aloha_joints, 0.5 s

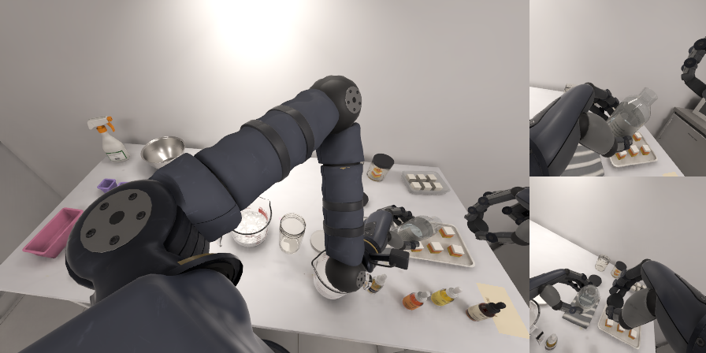R joints 85 42 -79 107 -98 47 -156, 539 -18 1228, 1 32 -95, 68 70 24, 19, tips 15 28 124, 24 60 125, 6 64 124, -10 43 56, -22 42 51. L joints 99 8 -147 120 3 -103 -151, 534 53 1114, 76 -53 -38, -64 -71 -30, 43, tips 16 -18 125, 21 -76 125, 3 -75 126, -13 -71 121, -28 -71 109. Torso joints 859. Camera 100 63 1571, 43 54 -72, 79 -62 0
[1.723, 0.136, -2.558, 2.099, 0.050, -1.794, -2.643, 0.44, 0.016, -0.018, 0.125, 0.021, -0.076, 0.125, 0.003, -0.075, 0.126, -0.013, -0.071, 0.121, -0.028, -0.071, 0.109, 1.479, 0.731, -1.375, 1.870, -1.717, 0.813, -2.722, 0.20, 0.015, 0.028, 0.124, 0.024, 0.060, 0.125, 0.006, 0.064, 0.124, -0.010, 0.043, 0.056, -0.022, 0.042, 0.051, 0.859]

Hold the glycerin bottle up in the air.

[1.640, 0.215, -2.560, 1.999, -0.187, -1.664, -2.742, 0.29, 0.017, -0.040, 0.120, 0.021, -0.064, 0.123, 0.004, -0.069, 0.124, -0.012, -0.069, 0.121, -0.028, -0.072, 0.109, 1.426, 0.662, -1.421, 1.869, -1.863, 0.766, -2.621, 0.04, 0.016, 0.048, 0.118, 0.022, 0.054, 0.123, 0.005, 0.052, 0.120, -0.010, 0.043, 0.056, -0.022, 0.042, 0.051, 0.866]
